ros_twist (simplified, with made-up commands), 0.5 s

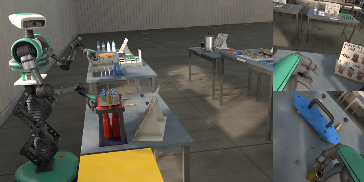R 421 30 36, 0 -1 -100, 96 26 0, 22, tips 15 29 125, 23 66 125, 6 66 125, -10 40 66, -21 39 60. L 478 -5 429, 21 -67 -72, -95 -30 0, 32, tips 15 -14 124, 15 -79 126, 6 -43 74, -10 -40 66, -21 -39 60. Base. Camera 532 -2212 799, 11 95 -28, 99 -13 -5

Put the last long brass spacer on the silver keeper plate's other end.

right_twist: {linear: {x: 0.000, y: 0.000, z: 0.000}, angular: {x: 0.00, y: 0.00, z: 0.00}}
right_gripper: {position: 0.000}
right_thumb: {thumb_x: 0.000, thumb_y: 0.001, thumb_z: -0.001}
right_index: {index_x: 0.000, index_y: -0.005, index_z: 0.001}
right_middle: {middle_x: 0.000, middle_y: -0.015, middle_z: 0.000}
right_ring: {ring_x: 0.000, ring_y: 0.000, ring_z: 0.000}
right_little: {little_x: 0.000, little_y: 0.000, little_z: 0.000}
left_twist: {linear: {x: 0.000, y: 0.000, z: 0.000}, angular: {x: 0.00, y: 0.00, z: 0.00}}
left_gripper: {position: 0.032}
left_thumb: {thumb_x: 0.000, thumb_y: 0.000, thumb_z: 0.000}
left_index: {index_x: 0.000, index_y: 0.000, index_z: 0.000}
left_middle: {middle_x: 0.000, middle_y: 0.000, middle_z: 0.000}
left_ring: {ring_x: 0.000, ring_y: 0.000, ring_z: 0.000}
left_little: {little_x: 0.000, little_y: 0.000, little_z: 0.000}
cmd_vel: {linear: {x: 0.000, y: 0.000}, angular: {z: 0.000}}
